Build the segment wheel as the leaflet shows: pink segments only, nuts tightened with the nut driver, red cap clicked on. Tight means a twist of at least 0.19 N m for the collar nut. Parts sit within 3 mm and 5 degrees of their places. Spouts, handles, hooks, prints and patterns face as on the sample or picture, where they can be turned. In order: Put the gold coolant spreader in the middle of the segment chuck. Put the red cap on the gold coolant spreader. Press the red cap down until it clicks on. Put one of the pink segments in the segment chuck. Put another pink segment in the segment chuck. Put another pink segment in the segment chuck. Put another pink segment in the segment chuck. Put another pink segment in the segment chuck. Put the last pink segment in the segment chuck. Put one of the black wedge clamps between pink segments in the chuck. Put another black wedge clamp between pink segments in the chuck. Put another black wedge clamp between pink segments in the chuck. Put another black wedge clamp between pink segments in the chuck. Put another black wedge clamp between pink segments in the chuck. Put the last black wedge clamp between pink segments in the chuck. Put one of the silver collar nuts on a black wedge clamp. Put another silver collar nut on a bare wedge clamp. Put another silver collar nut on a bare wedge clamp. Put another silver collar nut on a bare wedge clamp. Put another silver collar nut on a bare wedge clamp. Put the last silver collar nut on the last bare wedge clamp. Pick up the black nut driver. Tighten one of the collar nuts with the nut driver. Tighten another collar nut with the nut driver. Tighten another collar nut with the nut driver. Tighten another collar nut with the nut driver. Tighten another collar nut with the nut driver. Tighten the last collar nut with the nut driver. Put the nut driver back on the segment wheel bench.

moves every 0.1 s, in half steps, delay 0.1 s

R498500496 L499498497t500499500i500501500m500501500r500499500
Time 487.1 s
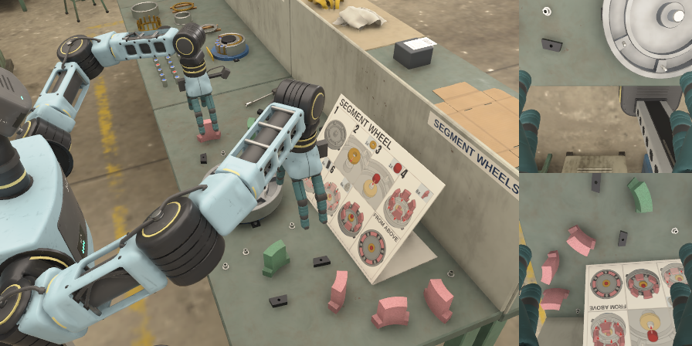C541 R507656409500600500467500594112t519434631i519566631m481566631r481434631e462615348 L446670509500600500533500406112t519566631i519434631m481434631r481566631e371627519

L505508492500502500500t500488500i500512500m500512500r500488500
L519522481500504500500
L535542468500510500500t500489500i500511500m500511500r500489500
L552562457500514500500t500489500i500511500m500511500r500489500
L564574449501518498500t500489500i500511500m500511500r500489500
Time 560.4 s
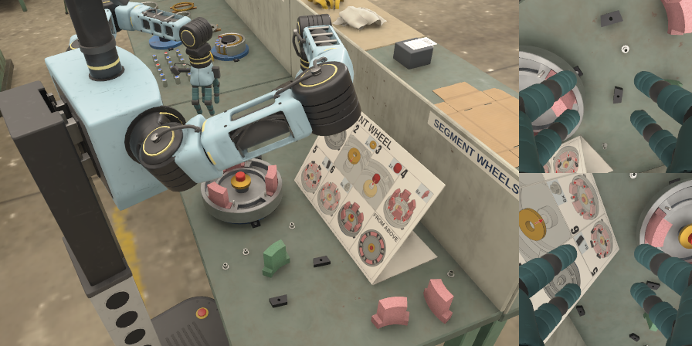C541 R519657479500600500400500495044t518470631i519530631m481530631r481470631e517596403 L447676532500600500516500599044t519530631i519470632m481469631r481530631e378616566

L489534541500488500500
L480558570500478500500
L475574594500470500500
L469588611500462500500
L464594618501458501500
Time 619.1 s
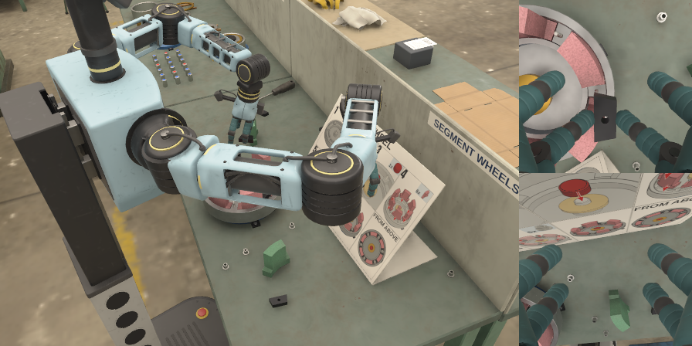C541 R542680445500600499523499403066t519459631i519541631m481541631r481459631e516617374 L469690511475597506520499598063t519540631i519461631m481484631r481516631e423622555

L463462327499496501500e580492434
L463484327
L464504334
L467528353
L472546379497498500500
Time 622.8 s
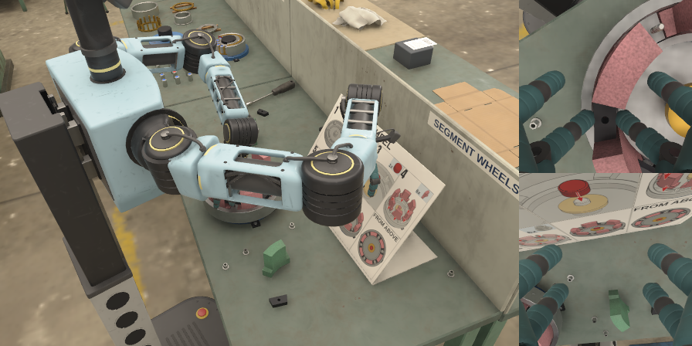C541 R542680445500600499523499403066t519459631i519541631m481541631r481459631e516617374 L461706466474596505517500598063t519540631i519461631m481484631r481516631e445633531

L499514501
L499514501
L497514500
L497514500
L497512500
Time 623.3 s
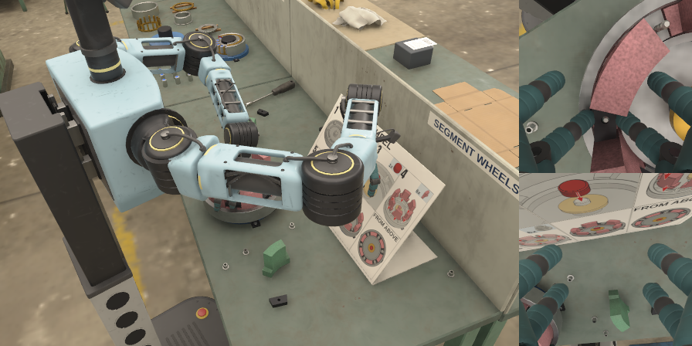C541 R542680445500600499523499403066t519459631i519541631m481541631r481459631e516617374 L461709466474596505517500598063t519540631i519461631m481484631r481516631e445634530

L497508500
L497500500
hold
L499498501m500503499
hold
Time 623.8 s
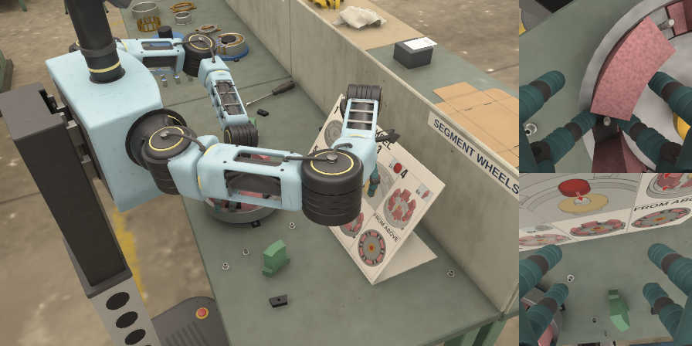C541 R542680445500600499523499403066t519459631i519541631m481541631r481459631e516617374 L461710466474596505518500598063t519540631i519461631m481484630r481517631e445635530

hold
hold
hold
L497500500m500501499r500498499
Lt500501500i500499500m500499500r500501500
L497498500t500503500i500497500m500497500r500503500
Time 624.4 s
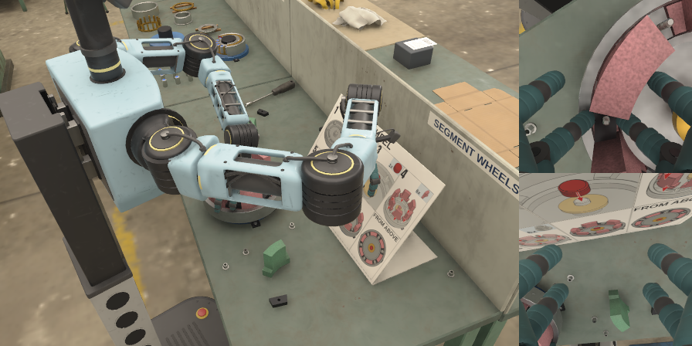C541 R542680445500600499523499403066t519459631i519541631m481541631r481459631e516617374 L461710466474596505517500598063t519540631i519461631m481483630r481517631e445635530

L497496500t500505500i500495500m500495500r500505500
L497490503t500508500i500492500m500479500r500520500
L501470507500494500500t500503500i500496500m500476501r500523500
L506446516500486500500t500498500i500501500
L507418531500468500500r500511500
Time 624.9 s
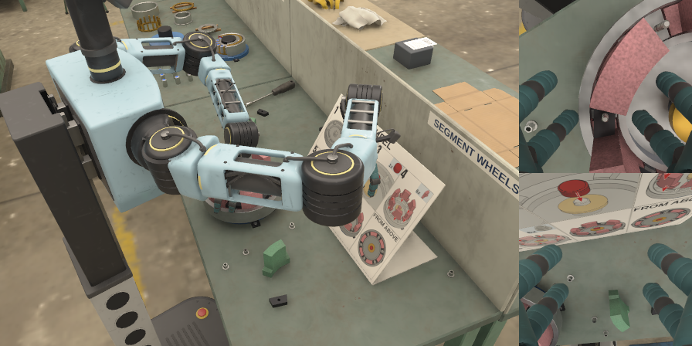C541 R542680445500600500523499403066t519459631i519541631m481541631r481459631e516617374 L461708466474596504516500599076t519547631i519454631m481465631r481535631e445634530

L502400552500448500500
L476404580500428500500t500498500
L448420603500410500500e393454623
L426450620500400500500
L417478628499394501500
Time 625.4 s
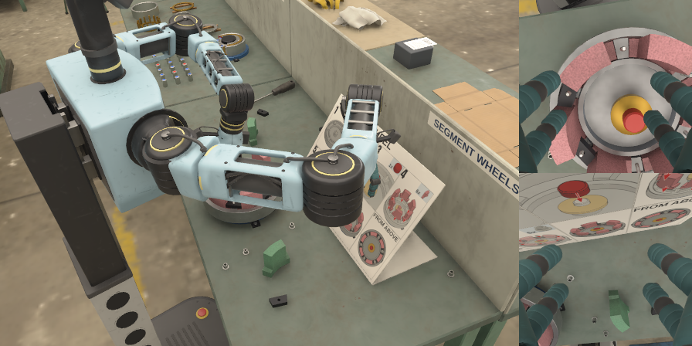C541 R542681445500600500523500403066t519459631i519541631m481541631r481459631e516617374 L458692479475597493475500597069t519543631i519457631m481458631r481542631e436627545

L419502630500392503500
L423518632500392503500
L430532633501392501500
L435542636501392501500
L443554635501394501500e313498504
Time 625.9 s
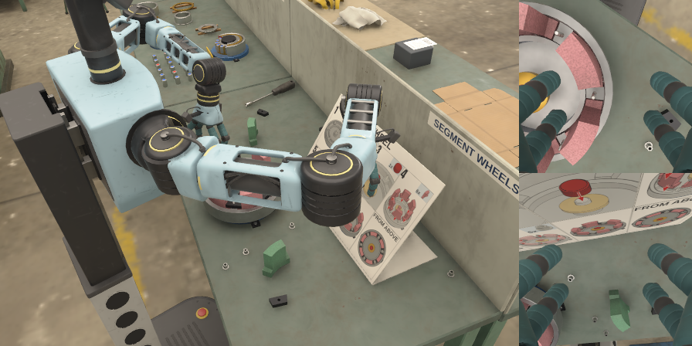C541 R542680445500600500523499403066t519459631i519541631m481541631r481459631e516617374 L445693504486596478417501556069t519543631i519457631m481458631r481542631e400625565

L448564632501398501500
L459572617501412501500
L467576596501426501500
L476572571501446501500
L483562549503462500500
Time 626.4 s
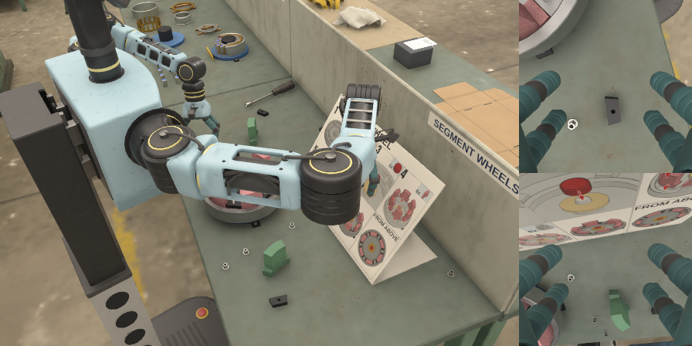C541 R541680445500600499523499403066t519459631i519541631m481541631r481459631e516617374 L437706527501596473400500498069t519542631i519457631m481458631r481542631e369625564

L490542528503478500500
L494522514
hold
hold
hold
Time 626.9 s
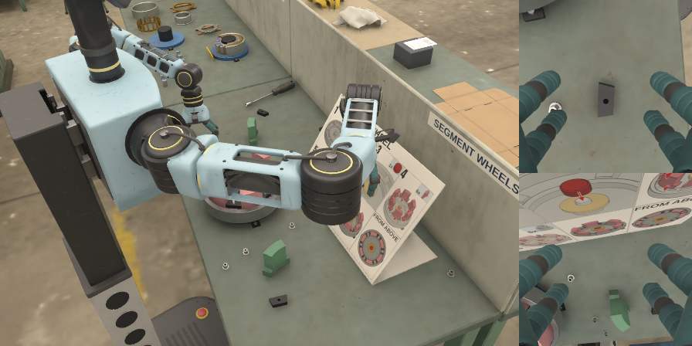C541 R542680445500600499523499403066t519459631i519541631m481541631r481459631e516617374 L435713532504597474401500485069t519542631i519457631m481458631r481542631e366627563

L499500499
hold
hold
L500500497
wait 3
L499508499t500494500i500506500m500506500r500494500
L496516498500502500500t500488500i500512500m500512500r500488500
L496526498t500488500i500512500
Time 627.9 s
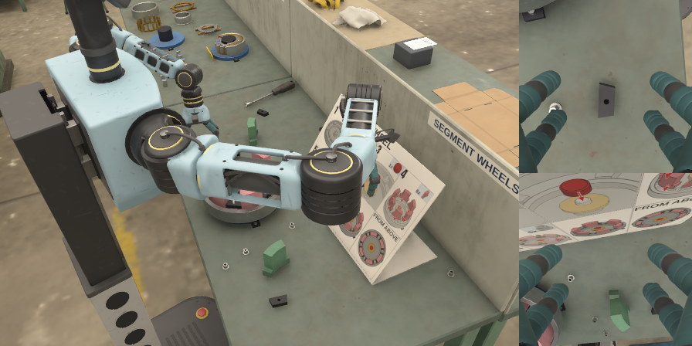C541 R542680445500600499523499403066t519459631i519541631m481541631r481459631e516617374 L436713532504597474401500485067t519541631i519458631m481458631r481542631e366627563

L497530500500504500500t500488500i500512500m500512500r500488500
L497534500500504500500t500490500i500512500m500511500r500489500
L497536500500504500500t500497500i500505500m500506499r500494499
L497536500t500496500i500504500m500504500r500496500
L497534500i500503499m500504499r500496499
